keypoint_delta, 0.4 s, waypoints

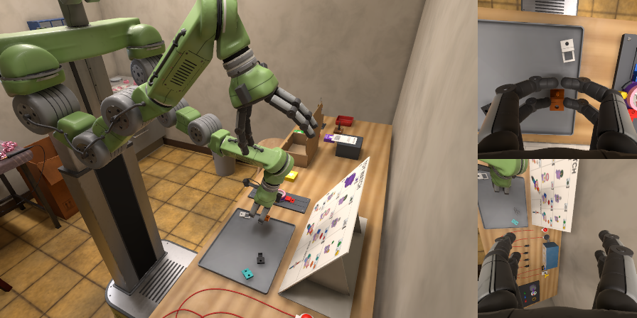R 65 262 497, 42 90 -9, 84 -42 -35, 126, tips 18 -74 147, 18 74 147, -18 74 147, -18 -74 147. L 36 696 720, -24 96 11, 42 0 91, 2, tips 18 12 128, 18 -7 127, -18 -17 131, -18 17 131. Base. Camera 748, -3 53 85, 100 5 0

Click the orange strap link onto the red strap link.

R500500500500500500501500500 L527500529483500463507500468t500500500i500500500m500509496r500491496 B500500500
